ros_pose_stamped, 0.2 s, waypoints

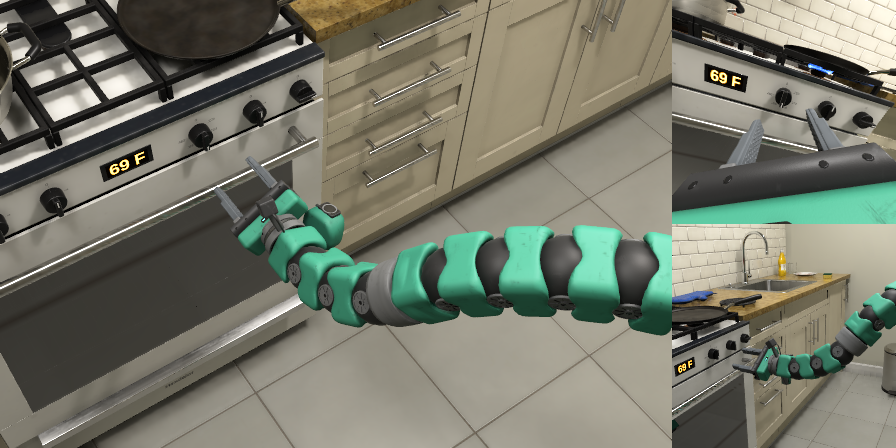R 866 224 832, 100 1 0, 0 -87 50, 60. Camera 35 640 1870, 50 -37 -78, -57 -82 3
pose: {position: {x: 0.8656, y: 0.2237, z: 0.8325}, orientation: {x: 0.681, y: 0.185, z: 0.685, w: 0.181}}
gripper: {position: 0.0603}

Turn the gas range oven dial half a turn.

finished: true
